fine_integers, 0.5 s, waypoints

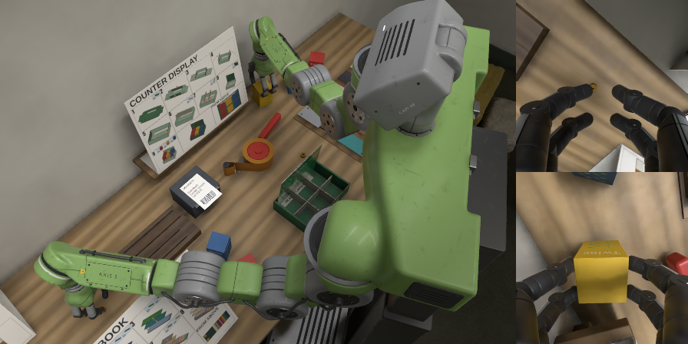R 468 -602 82, 0 0 -100, -73 68 0, 50, tips 18 -33 146, 18 33 146, -18 33 146, -18 -33 146. L 639 300 136, -1 2 -100, -25 97 2, 20, tips 18 18 147, 18 -18 147, -18 -18 147, -18 18 147. Base. Camera 126 497 1272, 17 -52 -84, -95 -30 -1
46789,-60206,8183,12477,-28829,-9,4983,1842,-3314,14612,1842,3269,14602,-1842,3274,14627,-1842,-3306,14604,63875,29978,13556,3908,-31137,-385,1982,1841,1780,14656,1842,-1802,14653,-1842,-1765,14661,-1842,1773,14652,0,0,0

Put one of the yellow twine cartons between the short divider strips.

44231,-56593,16931,12353,-28943,78,3522,1842,-2047,14355,1842,1325,14137,-1842,1323,14161,-1842,-1325,14136,63822,30020,13573,3909,-31139,-367,2018,1841,1813,14643,1842,-1840,14664,-1842,-1803,14673,-1842,1849,14689,30,-4,5
